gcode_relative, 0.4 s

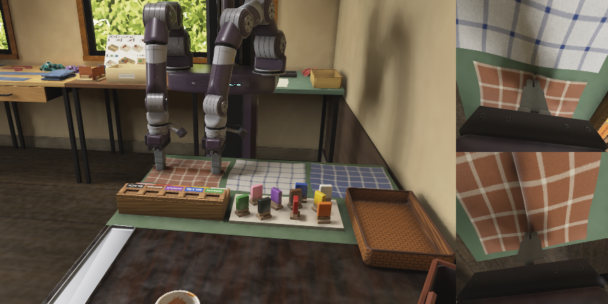R 432 -137 13, 0 -1 -100, 100 3 0, 2. L 428 60 13, 0 0 -100, 100 3 0, 2. Base. Camera 1559 332 525, -91 -19 -36, -20 98 0

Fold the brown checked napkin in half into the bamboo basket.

T1 G91 G1 X-0.2 Y1.2 Z28.2 A0.0 B0.0 C0.0 S2.6
T2 G91 G1 X0.3 Y0.4 Z28.2 A0.0 B0.0 C0.0 S1.9
